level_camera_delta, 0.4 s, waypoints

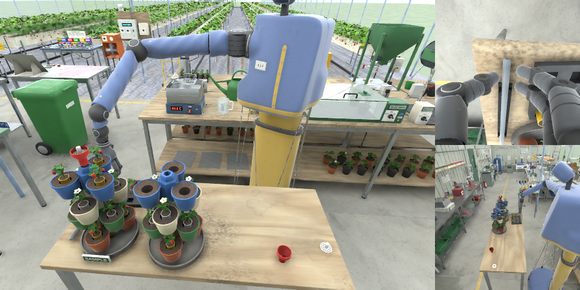R -591 832 974, -1 99 -14, 100 0 -9, 27, tips 0 -25 176, 15 24 178, -15 24 178. Base. Camera 895, 0 54 84, 100 -1 0

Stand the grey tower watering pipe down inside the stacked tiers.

R497539502500500500501t500499500i500500500m500500500 B500500500
